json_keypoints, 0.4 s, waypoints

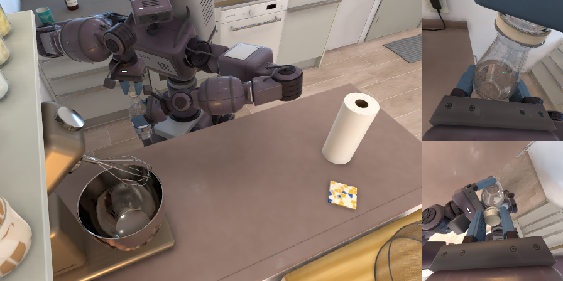R 547 164 1188, 0 -1 -100, 36 -93 0, 30. L 550 159 1073, 48 -81 -34, -86 -52 1, 61. Camera 1096 735 1783, -59 -31 -75, -46 89 0
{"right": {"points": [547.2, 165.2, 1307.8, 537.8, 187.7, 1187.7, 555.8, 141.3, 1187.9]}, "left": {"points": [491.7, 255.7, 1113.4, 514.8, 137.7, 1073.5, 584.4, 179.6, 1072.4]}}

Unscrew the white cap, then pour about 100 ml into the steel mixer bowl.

{"right": {"points": [546.9, 165.1, 1311.1, 538.8, 171.0, 1191.1, 554.6, 157.9, 1191.1]}, "left": {"points": [491.8, 255.8, 1113.8, 516.9, 138.9, 1074.2, 582.0, 178.2, 1072.8]}}
